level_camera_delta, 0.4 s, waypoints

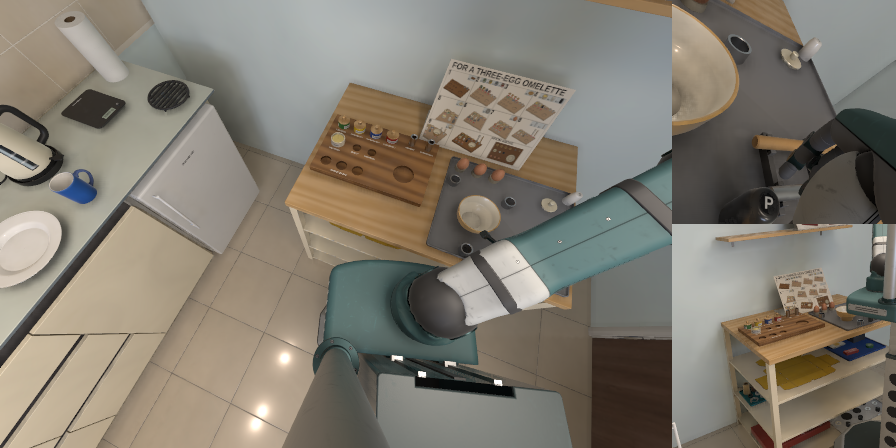R 535 797 225, 0 100 0, 91 0 42, 36, tips 16 11 125, 15 81 125, 7 44 74. Base. Camera 1727, 0 92 39, 100 0 0

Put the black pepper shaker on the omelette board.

R500521500500500500492t500505500i500495500m500500500 B500500500
